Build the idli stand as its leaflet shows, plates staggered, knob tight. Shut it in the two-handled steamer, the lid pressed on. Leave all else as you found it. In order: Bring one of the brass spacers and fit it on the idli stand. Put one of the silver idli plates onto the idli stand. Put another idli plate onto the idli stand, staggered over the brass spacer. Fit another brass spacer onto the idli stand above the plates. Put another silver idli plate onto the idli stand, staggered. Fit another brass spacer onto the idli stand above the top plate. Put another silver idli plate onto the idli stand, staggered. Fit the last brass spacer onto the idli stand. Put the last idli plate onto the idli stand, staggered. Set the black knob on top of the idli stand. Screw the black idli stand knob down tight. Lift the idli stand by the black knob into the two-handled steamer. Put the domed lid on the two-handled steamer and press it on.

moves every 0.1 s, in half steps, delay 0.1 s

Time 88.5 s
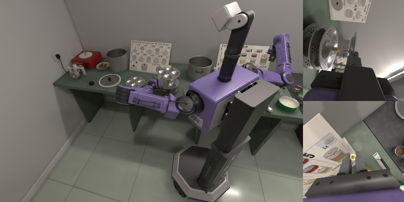C543 R742668538529591529574498433017e703653449 L509669502552500586500400500003e460618392

R360468488495484505500
R360470488495486505500
R360474488497486506500
R360476488497488506500
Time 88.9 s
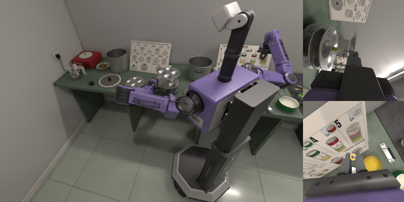C543 R716661536523593529581498441017e704651447 L509669502552500586500400500003e460618392

R361478486498488504500
R361480486498488504500
R359482483498488504500
R359484483500490504500
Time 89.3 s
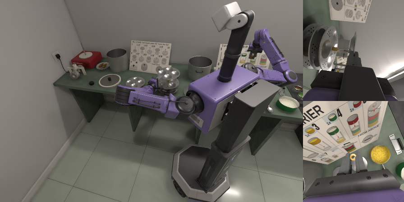C543 R692657533520594529585499447017e704649449 L509669502552500586500400500003e460618392

R359484483500490502500
R361486484500490502500
R361486484500490502500
R361486484500490502500
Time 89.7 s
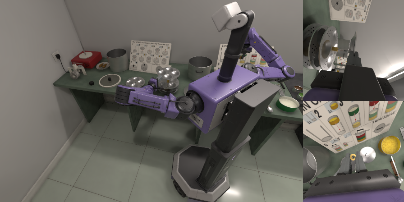C543 R668654530517594530588499453017e704645457 L509669502552500586500400500003e460618392

R359486481500492502500
R359488481502492502500
R359490481502492502500
R359490481502492502500
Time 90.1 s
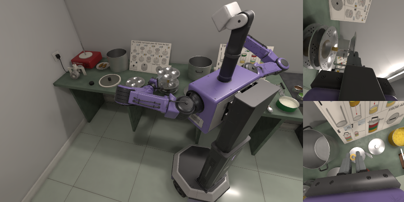C543 R644652527515594531590500457017e700639472 L509669502552500586500400500003e460618392

R361490482502492502500
R361490480502492502500
R361492480502492502500
R359492479502494502500e404420583
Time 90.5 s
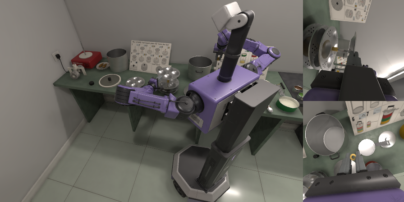C543 R621650524513594532592500462017e691627489 L509669502552500586500400500003e460618392

R359494479504494502500
R357496481504494502500
R359498481504494500500
R359498479504494500500
